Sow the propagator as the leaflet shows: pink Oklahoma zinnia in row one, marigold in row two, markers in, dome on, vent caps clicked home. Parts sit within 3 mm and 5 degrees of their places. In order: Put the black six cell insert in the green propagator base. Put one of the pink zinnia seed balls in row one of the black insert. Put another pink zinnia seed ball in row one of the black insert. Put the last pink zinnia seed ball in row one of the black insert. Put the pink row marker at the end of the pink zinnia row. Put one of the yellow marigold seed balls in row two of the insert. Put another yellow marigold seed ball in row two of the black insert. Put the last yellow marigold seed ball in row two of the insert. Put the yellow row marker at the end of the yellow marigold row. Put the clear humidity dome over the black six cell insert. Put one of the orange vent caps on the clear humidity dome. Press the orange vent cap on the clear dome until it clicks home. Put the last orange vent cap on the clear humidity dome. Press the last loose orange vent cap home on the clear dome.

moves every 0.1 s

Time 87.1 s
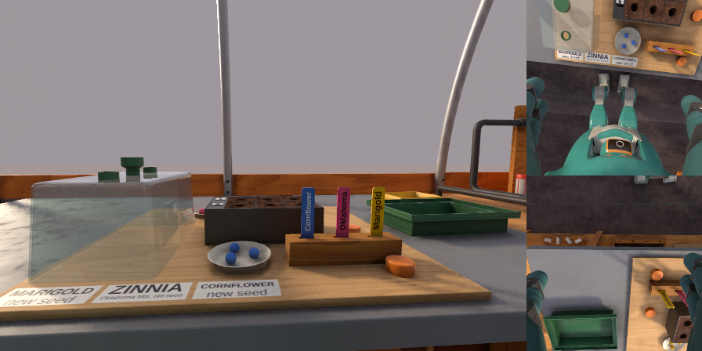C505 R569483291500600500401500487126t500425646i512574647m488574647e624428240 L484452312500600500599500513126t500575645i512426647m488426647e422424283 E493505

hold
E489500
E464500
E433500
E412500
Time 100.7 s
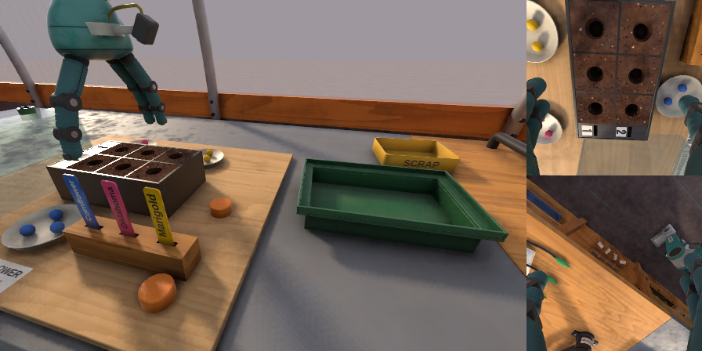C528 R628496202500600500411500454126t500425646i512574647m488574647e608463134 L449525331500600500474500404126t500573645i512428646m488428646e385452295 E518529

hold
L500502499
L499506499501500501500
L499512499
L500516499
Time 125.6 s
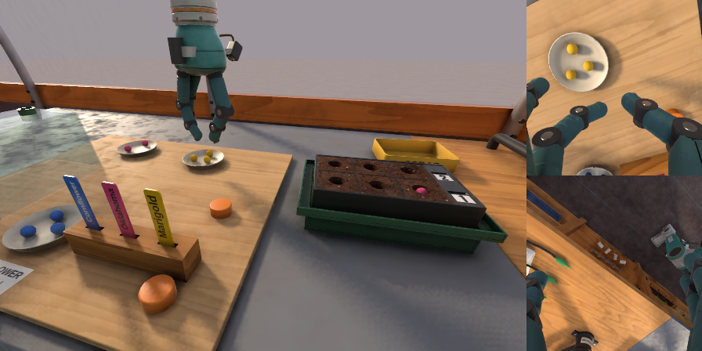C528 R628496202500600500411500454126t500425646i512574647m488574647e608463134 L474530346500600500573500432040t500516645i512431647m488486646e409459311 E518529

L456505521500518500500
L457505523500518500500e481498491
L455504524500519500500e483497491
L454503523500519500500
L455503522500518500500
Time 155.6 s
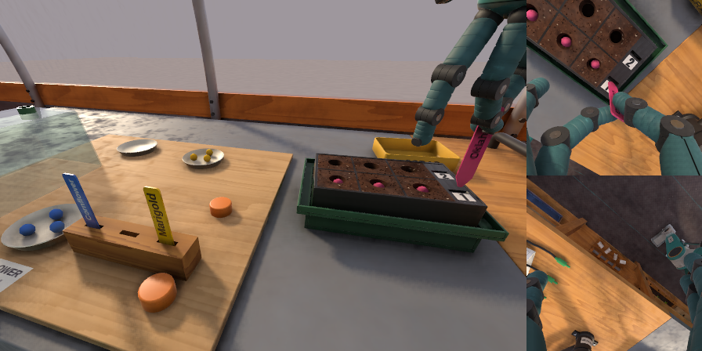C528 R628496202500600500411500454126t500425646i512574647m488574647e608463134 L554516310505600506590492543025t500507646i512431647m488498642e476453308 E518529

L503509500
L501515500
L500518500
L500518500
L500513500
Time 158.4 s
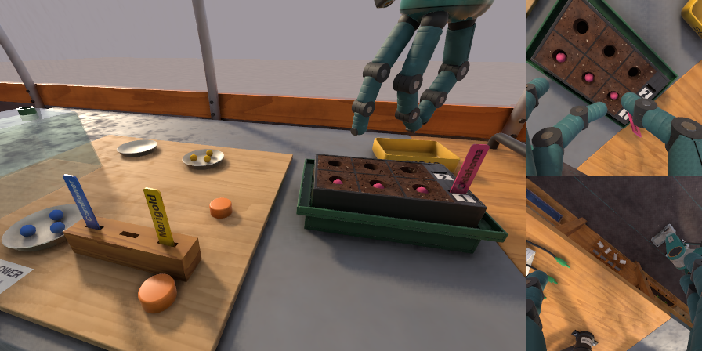C528 R628496202500600500411500454126t500425646i512574647m488574647e608463134 L539516319504600506590493543040t500516645i512431647m488486646e462452313 E518529

L452512525
L453513524499500501500
L453514525499500501500
L454513525499501501500
L453514526498501502500
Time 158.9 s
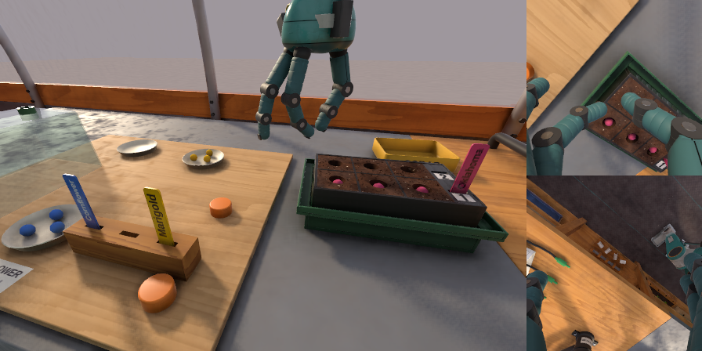C528 R628496202500600500411500454126t500425646i512574647m488574647e608463134 L514523333503600504591495542040t500516645i512431647m488486646e439455317 E518529

L454514525
L455514526499500501500
L455514526499500501500
L456514525499500501500
L457514524499500501500e476502494
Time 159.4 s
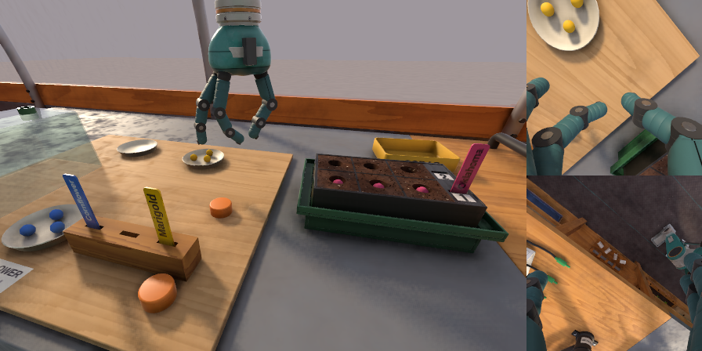C528 R628496202500600500411500454126t500425646i512574647m488574647e608463134 L489531346501600501591498541040t500516645i512431647m488486646e421459315 E518529

L461513522
L466512519
L474513514499501501500
L481513510
L491512505
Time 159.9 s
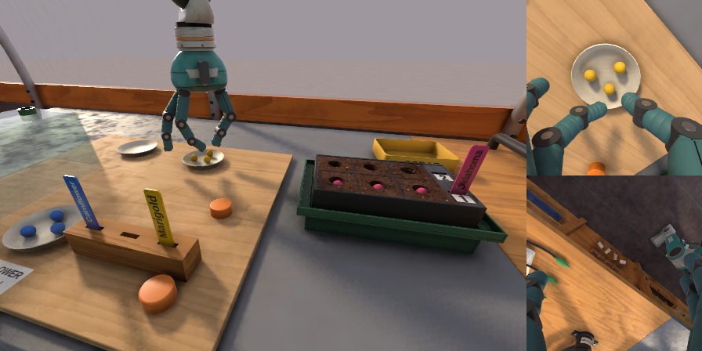C528 R628496202500600500411500454126t500425646i512574647m488574647e608463134 L473537355500600500591500541040t500516645i512431647m488486646e414462313 E518529

L497510501
L500506500
hold
hold
hold
L500503498
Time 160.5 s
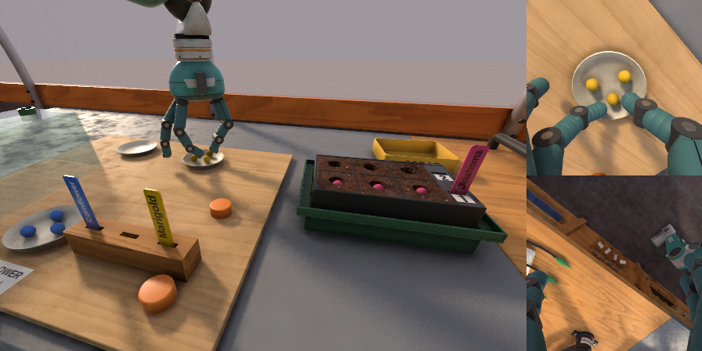C528 R628496202500600500411500454126t500425646i512574647m488574647e608463134 L472541356500600500591500541040t500516645i512431647m488486646e414463313 E518529

L500506497
L499509498
L499509499
L499506499
L500502500501500500500
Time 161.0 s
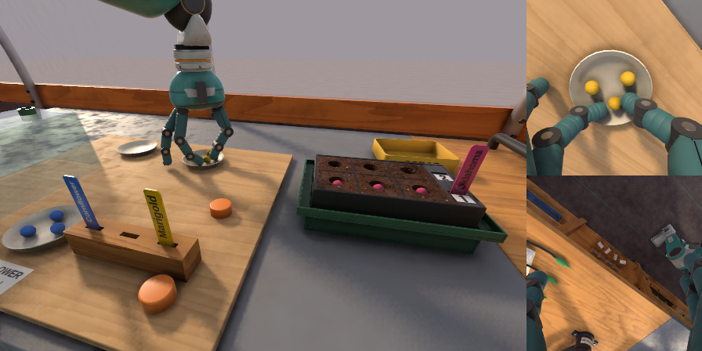C528 R628496202500600500411500454126t500425646i512574647m488574647e608463134 L471545355500600500591500541040t500515645i512431647m488486646e413465313 E518529

Lt500501500
hold
L500501500t500502501m500499501
L500500500m500498501
hold
L500500500m500497501
hold
hold
Lt500496500m500505499
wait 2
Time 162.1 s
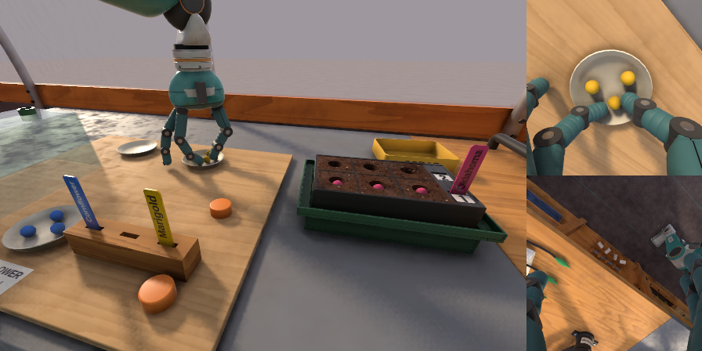C528 R628496202500600500411500454126t500425646i512574647m488574647e608463134 L471544355500600501591500541038t500514646i512431647m488488646e413465313 E518529

Lt500496500m500502499
Lt500496499m500502499
Lt500496499
Lt500497498m500503499
Lt500498498
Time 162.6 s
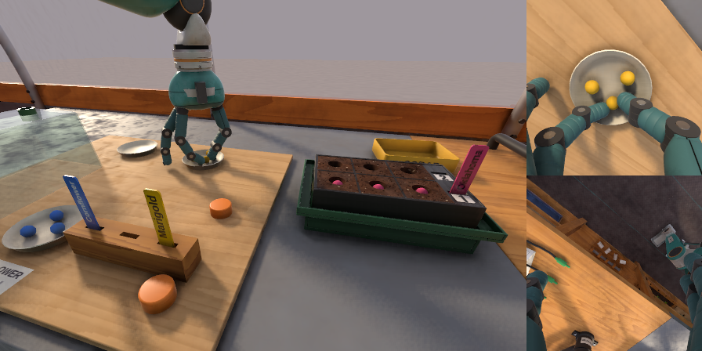C528 R628496202500600500411500454126t500425646i512574647m488574647e608463134 L471544355500600501591500541034t500511646i512431647m488488646e413465313 E518529

Lt500500498
Lt500501499
Lt500502500
Lt500501501
hold
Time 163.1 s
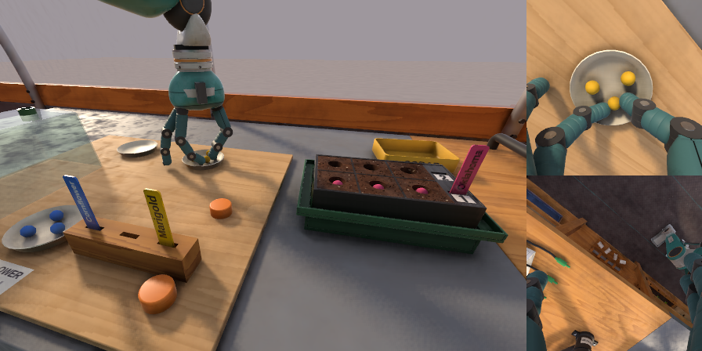C528 R628496202500600500411500454126t500425646i512574647m488574647e608463134 L471544355500600501591500541036t500514645i512431647m488489646e413465313 E518529

hold
hold
hold
hold
hold
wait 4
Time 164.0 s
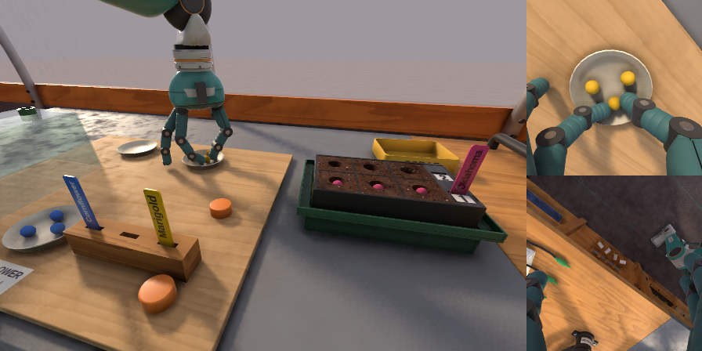C528 R628496202500600500411500454126t500425646i512574647m488574647e608463134 L471544355500600501591500541036t500514646i512431647m488490646e413465313 E518529

L502491499500502500500
L505482499500504500500
L513478496500507500500
L523481491499511500500
L534484486499514500500
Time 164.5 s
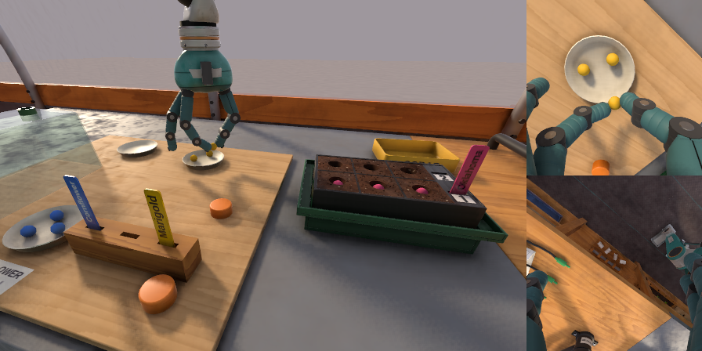C528 R628496202500600500411500454126t500425646i512574647m488574647e608463134 L477536353500600500595500531037t500514646i512431647m488490646e415461314 E518529

L542488484500516500500
L548491483500517500500
L551492482500517500500e539497507
L549493482500518500500
L548493481500518500500
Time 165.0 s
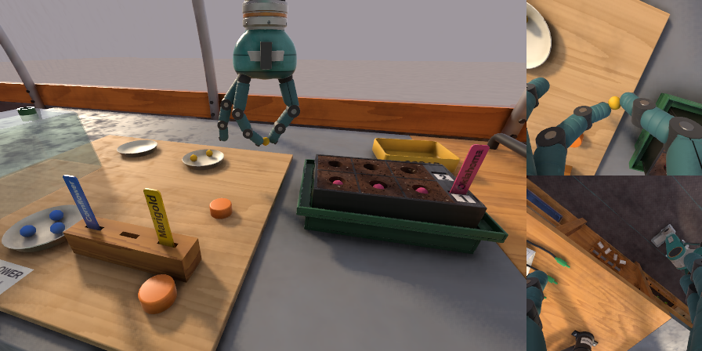C528 R628496202500600500411500454126t500425646i512574647m488574647e608463134 L500531344500600500600500503037t500514646i512431647m488490646e433460317 E518529

L547493480500518500500
L549492479500518500500
L550494480500518500500
L550495481500518499500
L547496482500517499500
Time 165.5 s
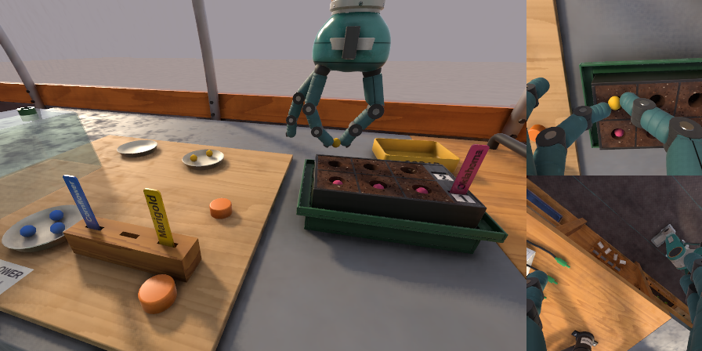C528 R628496202500600500411500454126t500425646i512574647m488574647e608463134 L529528333500600500594500466037t500514646i512431647m488490646e456461316 E518529

L544497483501516500500
L539500484501514500500
L534502486500512500500
L525507490500509500500
L515510495500507499500
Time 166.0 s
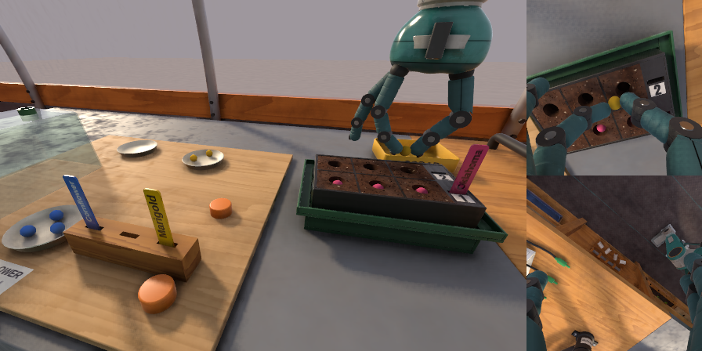C528 R628496202500600500411500454126t500425646i512574647m488574647e608463134 L548528325499600500583500444037t500514646i512431647m488490646e476462309 E518529

L507511498
L502510499
L500506500
L500502500
hold
hold
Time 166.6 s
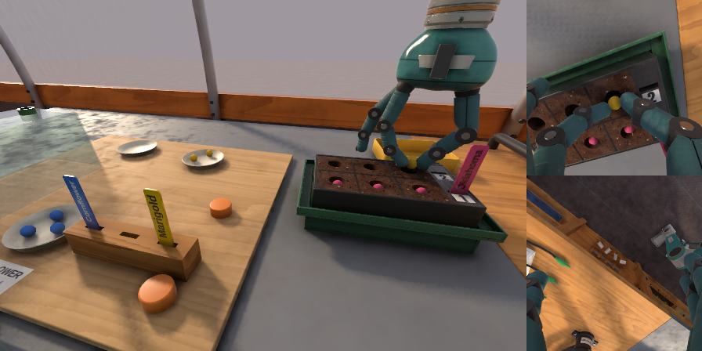C528 R628496202500600500411500454126t500425646i512574647m488574647e608463134 L550532324500600500581500442037t500514646i512431647m488490646e477465308 E518529

L498502499
L497503499
hold
hold
Lt500497500m500502499
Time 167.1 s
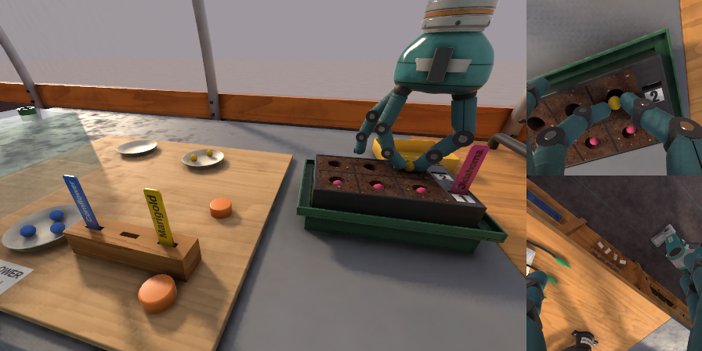C528 R628496202500600500411500454126t500425646i512574647m488574647e608463134 L549533324501600500581500442037t500514646i512431647m488490646e476465309 E518529

Lt500496499m500503499
Lt500499500m500498500
Lt500502499
Lm500498500
Lt500502499m500498500
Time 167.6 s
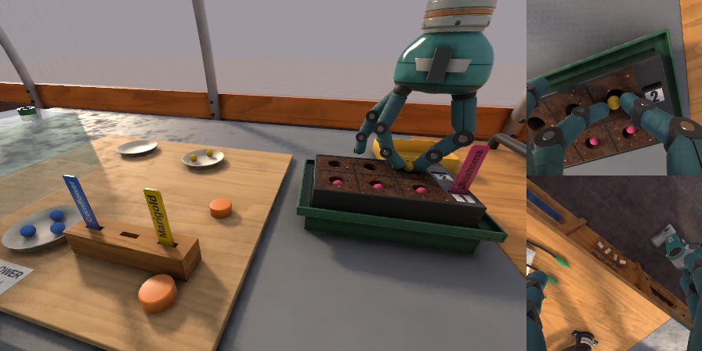C528 R628496202500600500411500454126t500425646i512574647m488574647e608463134 L549533324500600500581500442038t500514645i512431647m488488646e476465309 E518529

Lt500502500m500497500
hold
Lt500500501m500499501
hold
hold
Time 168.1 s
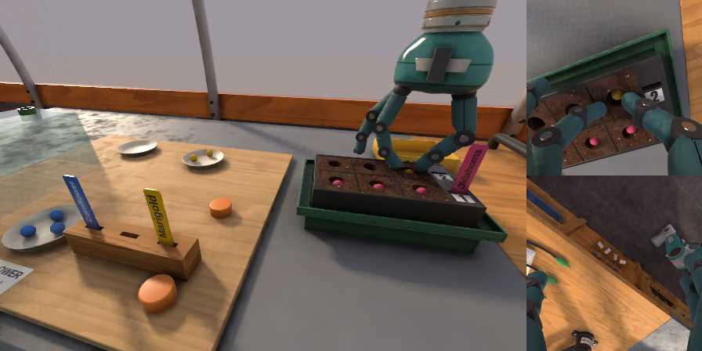C528 R628496202500600500411500454126t500425646i512574647m488574647e608463134 L549533324500600500581500442040t500516646i512431647m488485647e476465309 E518529

hold
hold
L495492501500502501500
L489485503500505501500
L480486507500508500500
L471493511500511500500
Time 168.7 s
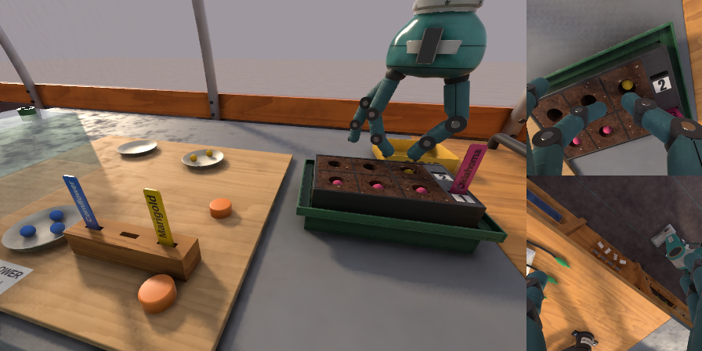C528 R628496202500600500411500454126t500425646i512574647m488574647e608463134 L546529325500600500578500438040t500515646i512431647m488485647e472462311 E518529

L461497515500513500500
L454499516500515500500
L450500518500517500500
L449501518499518500500
L449501518499518501500
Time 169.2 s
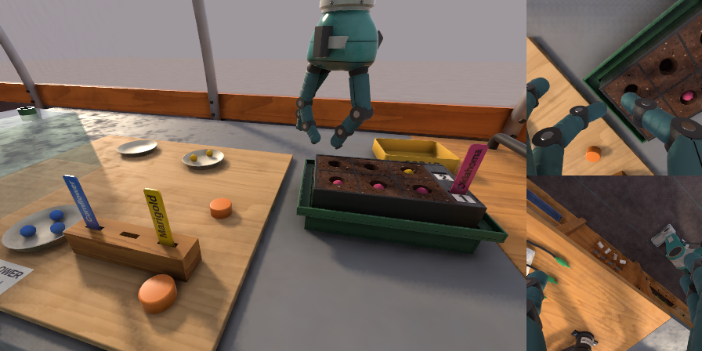C528 R628496202500600500411500454126t500425646i512574647m488574647e608463134 L520528334501600501555500417040t500515646i512431647m488485647e448461317 E518529

L448502518500517501500e456495501
L449502518500517500500
L450503519500518500500
L450505522500518501500
L451506523500518501500
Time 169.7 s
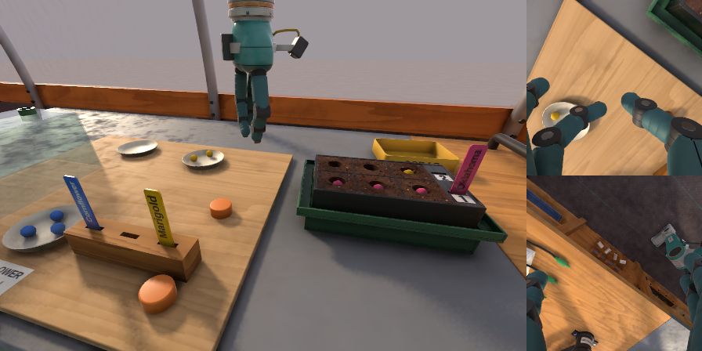C528 R628496202500600500411500454126t500425646i512574647m488574647e608463134 L493529345500600501525501403040t500515646i512431647m488485647e424460316 E518529

L452507521499517500500
L454509517500516500500
L459511514500514500500
L468513511500513501500
L479515508500510501500
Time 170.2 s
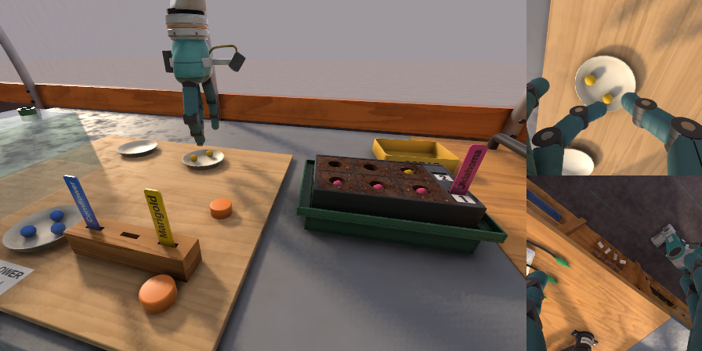C528 R628496202500600500411500454126t500425646i512574647m488574647e608463134 L471534353500600500500500400040t500515646i512431647m488485647e410462312 E518529

L489517505500508500500
L496515503
L500512501
L501506500
hold
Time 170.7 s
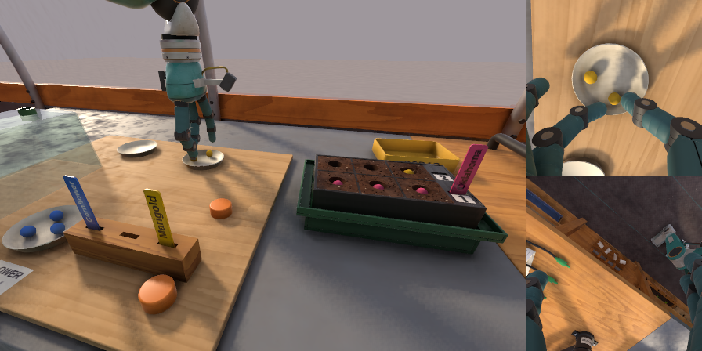C528 R628496202500600500411500454126t500425646i512574647m488574647e608463134 L467541355500600500490500401040t500515646i512431647m488485647e409465311 E518529

hold
L499502500
L498505500
L498507500
L498508500
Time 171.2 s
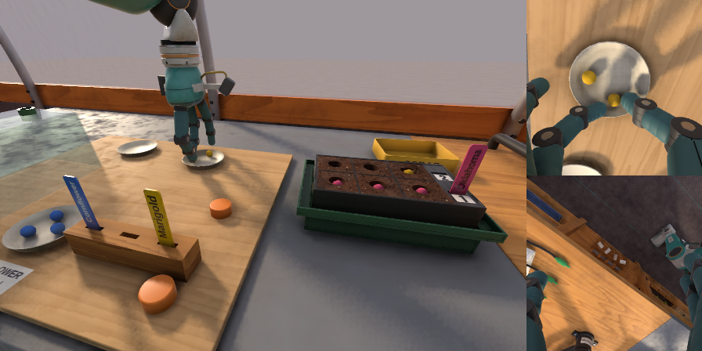C528 R628496202500600500411500454126t500425646i512574647m488574647e608463134 L466543355500600500490500401040t500515646i512431647m488485647e409466311 E518529

hold
L500502500
hold
hold
L500495500500497500500t500501499
L500491500500492500500e499492500
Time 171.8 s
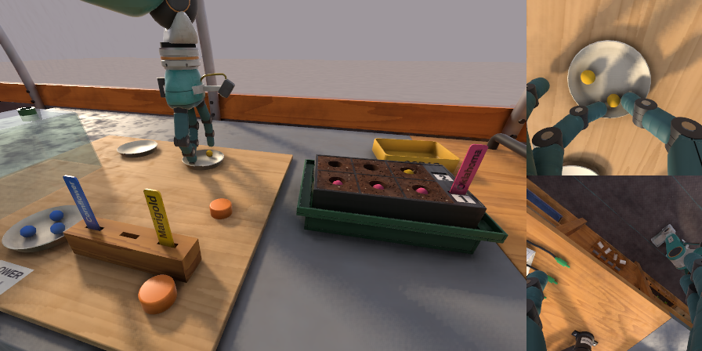C528 R628496202500600500411500454126t500425646i512574647m488574647e608463134 L466543355500600500493500400040t500516645i512431647m488485647e409466311 E518529

L500491500500487500500
L499494500500484500500
L500494501500482500500t500500501
L500495501500482500500
L500496500500482500500
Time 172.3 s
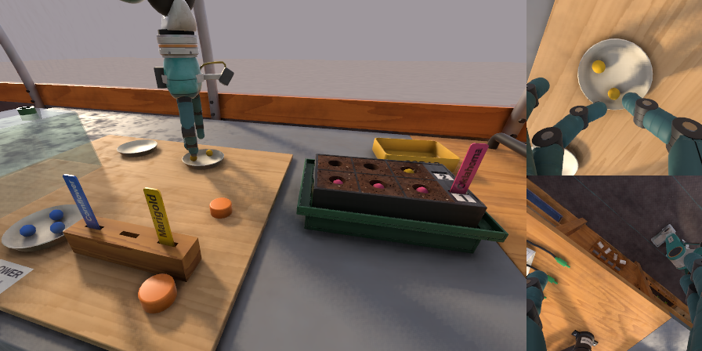C528 R628496202500600500411500454126t500425646i512574647m488574647e608463134 L466539356500600500524500403041t500516646i512431647m488485647e408463311 E518529

L500496500500482500500
L500496501500482500500
L500496502500481500500
L501496501500482500500
L501496501500482500500
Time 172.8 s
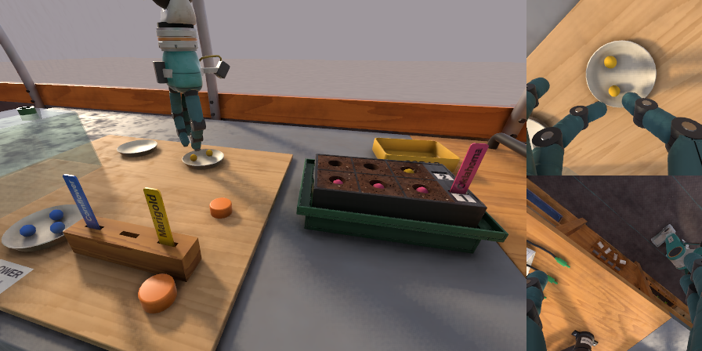C528 R628496202500600500411500454126t500425646i512574647m488574647e608463134 L466537356500600500555500417041t500516646i512431647m488485647e408463311 E518529

L500496501500482500500
L500495502500482500500
L500495502500482500500
L500496502500482500500
L500497503500482500500
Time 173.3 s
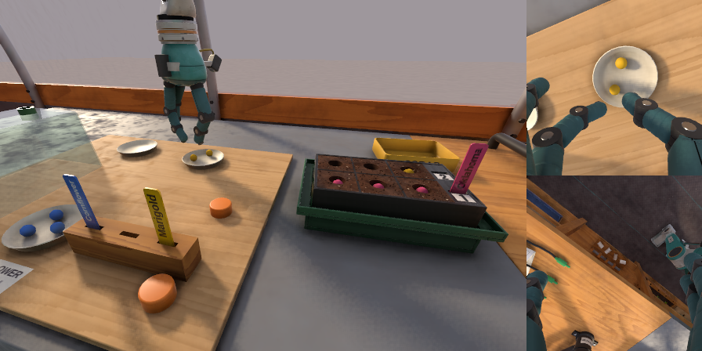C528 R628496202500600500411500454126t500425646i512574647m488574647e608463134 L466535357500600500578500438041t500516646i512431647m488485647e409462311 E518529

L500498504500482500500e503496501
L500501503500482500500
L499503502500482500500
L499504501500482500500
L500504501500482500500
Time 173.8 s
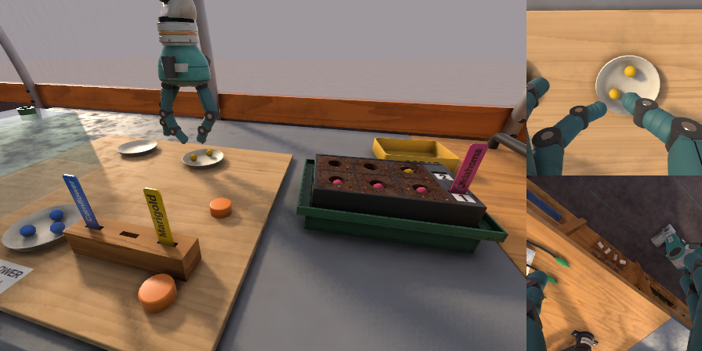C528 R628496202500600500411500454126t500425646i512574647m488574647e608463134 L466536358500600500596500471041t500516646i512431647m488485647e410461312 E518529

L500505500500482500500
L499506500500483500500
L500507500500488500500
L500508500500494500500
L500506500
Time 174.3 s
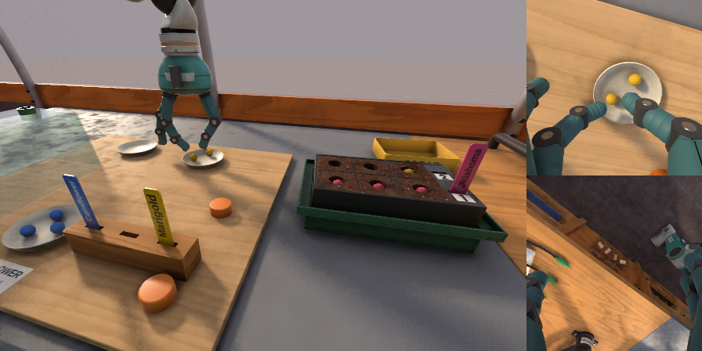C528 R628496202500600500411500454126t500425646i512574647m488574647e608463134 L466540358500600500600500493041t500516646i512431647m488485647e410463312 E518529

hold
hold
L500502500
L500504500
L501505500
L501505500
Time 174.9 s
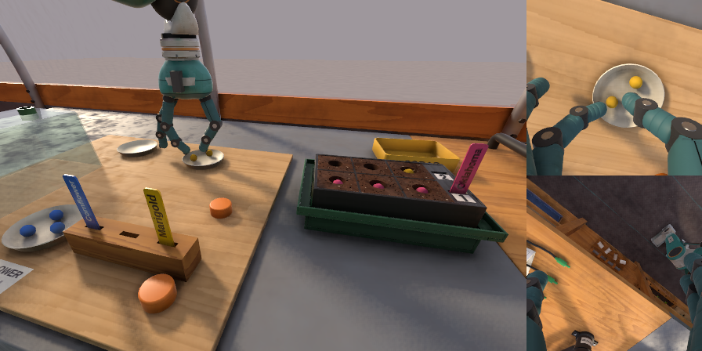C528 R628496202500600500411500454126t500425646i512574647m488574647e608463134 L466541358500600500600500492041t500516646i512431647m488485647e410464312 E518529

hold
hold
L502500499
L504500499
L505500500
